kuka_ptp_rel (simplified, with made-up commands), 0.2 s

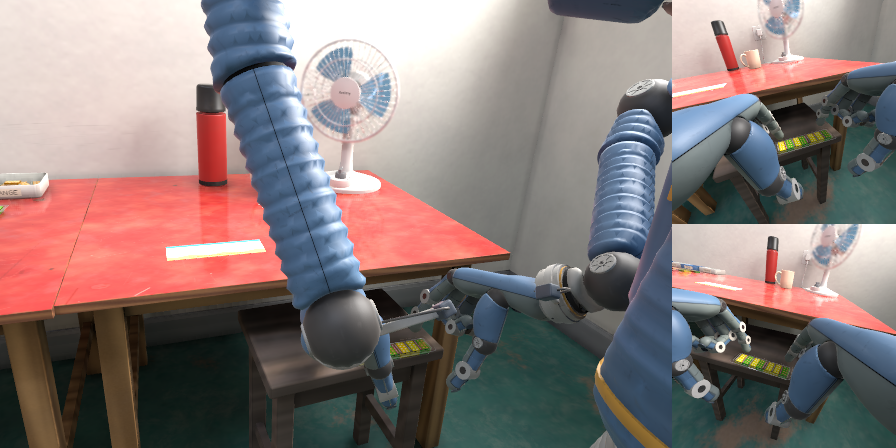R joints 73 -5 48 112 5 86 -27, 411 200 448, 18 42 -89, 98 0 20, 75, tips 27 4 198, 27 140 200, 10 70 120, -18 65 107. L joints 97 34 -10 127 -50 76 6, 409 334 446, 18 -42 -89, -98 0 -19, 73, tips 27 -4 198, 27 -135 200, 11 -70 120, -19 -64 107. Torso joints 23. Camera -158 645 926, 87 -36 -35, -36 -93 6

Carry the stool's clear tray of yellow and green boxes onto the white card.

R: PTP_REL {A1 -0.12, A2 0.41, A3 -0.20, A4 -0.04, A5 -1.03, A6 -0.49, A7 0.69}
R: GRIP(61.1)
R: SET_thumb({thumb_x 0.1, thumb_y 7.1, thumb_z 0.3})
R: SET_index({index_x 0.1, index_y -8.1, index_z -0.1})
L: PTP_REL {A1 -0.05, A2 0.23, A3 -0.10, A4 -0.67, A5 -1.34, A6 -0.22, A7 1.01}
L: GRIP(58.4)
L: SET_thumb({thumb_x 0.0, thumb_y -5.9, thumb_z 0.0})
L: SET_index({index_x 0.1, index_y 6.9, index_z -1.4})
